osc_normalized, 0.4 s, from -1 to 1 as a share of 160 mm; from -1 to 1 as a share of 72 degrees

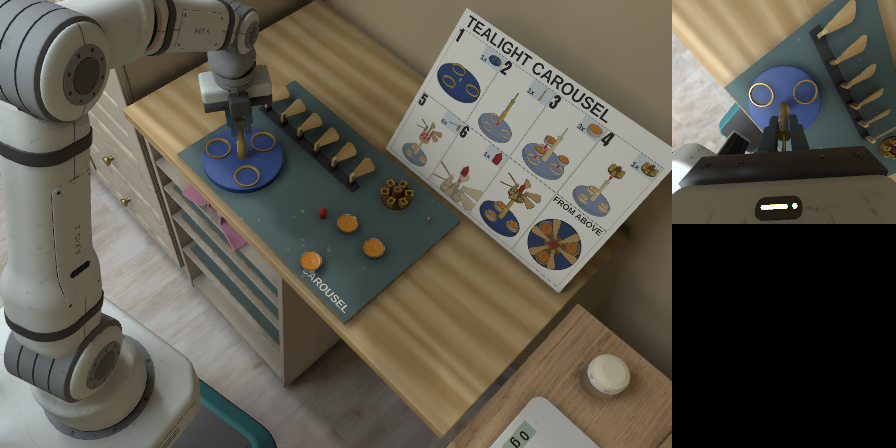R 517 86 110, 0 1 -100, 75 -66 0, 15. Camera 3 -403 938, 46 25 -85, 56 -83 7

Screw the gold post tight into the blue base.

[0.003, 0.004, -0.001, -0.005, 0.007, -0.713, 1.00]
